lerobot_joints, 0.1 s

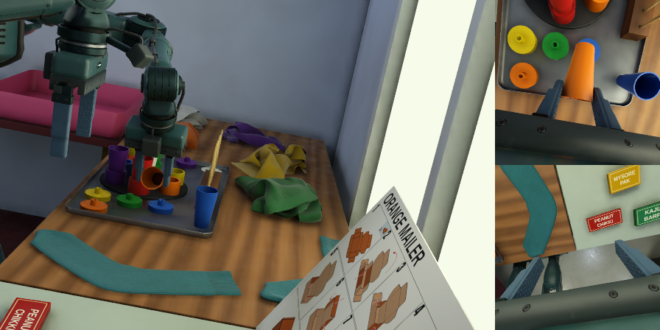R joints 93 79 -76 112 -83 105 -145, 378 -381 1033, 0 0 -100, 0 -100 0, 110. L joints 84 0 -97 75 81 -100 163, 450 -11 877, 1 32 -95, 100 -7 -1, 43. Torso joints 377. Base. Camera 610 -1281 1292, 2 96 -27, 98 3 18
{"right_j1.pos": 92.9, "right_j2.pos": 78.8, "right_j3.pos": -76.3, "right_j4.pos": 112.5, "right_j5.pos": -82.9, "right_j6.pos": 105.1, "right_j7.pos": -145.3, "right_grip.pos": 100, "left_j1.pos": 84.3, "left_j2.pos": -0.4, "left_j3.pos": -97.0, "left_j4.pos": 75.4, "left_j5.pos": 81.0, "left_j6.pos": -99.5, "left_j7.pos": 162.5, "left_grip.pos": 40, "t1.pos": 376.7, "forward.pos": 0.0, "left.pos": 0.0, "turn_left.pos": 0.0}

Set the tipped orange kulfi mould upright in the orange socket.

{"right_j1.pos": 92.9, "right_j2.pos": 78.8, "right_j3.pos": -76.2, "right_j4.pos": 112.5, "right_j5.pos": -82.9, "right_j6.pos": 105.1, "right_j7.pos": -145.2, "right_grip.pos": 100, "left_j1.pos": 84.6, "left_j2.pos": 6.6, "left_j3.pos": -92.6, "left_j4.pos": 81.9, "left_j5.pos": 82.8, "left_j6.pos": -97.3, "left_j7.pos": 165.1, "left_grip.pos": 38, "t1.pos": 376.7, "forward.pos": -0.1, "left.pos": -0.1, "turn_left.pos": 0.0}
